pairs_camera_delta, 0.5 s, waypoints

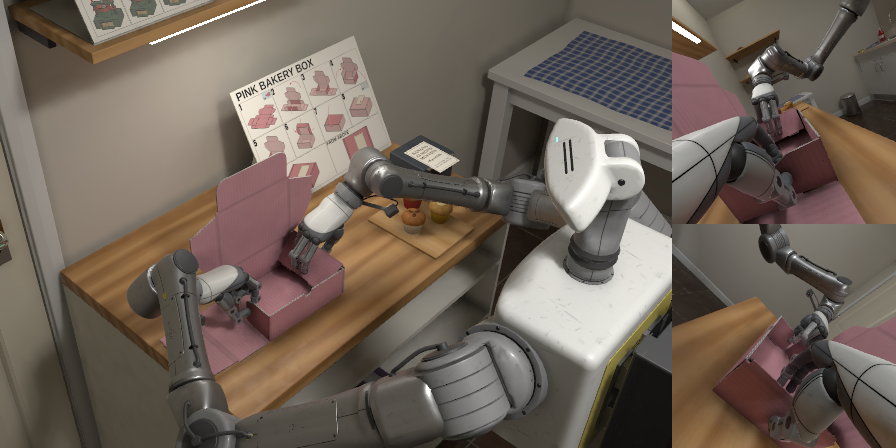R -50 78 1708, -29 73 62, -69 29 -66, 39, tips 14 24 133, 26 79 135, 7 80 134, -11 44 67. L -170 170 1605, 36 61 71, -60 73 -33, 0, tips 19 -44 122, 19 -60 124, 7 -48 68, -11 -47 60. Base. Camera 2040, 3 -78 -62

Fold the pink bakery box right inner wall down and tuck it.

R: position x=+6 y=-3 z=+6 rotation rx=-8.7 ry=-5.8 rz=+6.7 grip=-18 thumb thumb_x=-3 thumb_y=+12 thumb_z=-2 index index_x=-1 index_y=-9 index_z=+0 middle middle_x=+0 middle_y=-7 middle_z=-1 ring ring_x=+0 ring_y=+1 ring_z=-2 | L: position x=+0 y=+2 z=+2 rotation rx=-0.2 ry=+0.3 rz=-0.3 grip=+1 thumb thumb_x=+3 thumb_y=-9 thumb_z=-3 index index_x=+2 index_y=+11 index_z=-5 middle middle_x=+0 middle_y=+0 middle_z=+0 ring ring_x=+0 ring_y=+1 ring_z=+1 | base forward=+0 left=+0 turn_left=+0.0
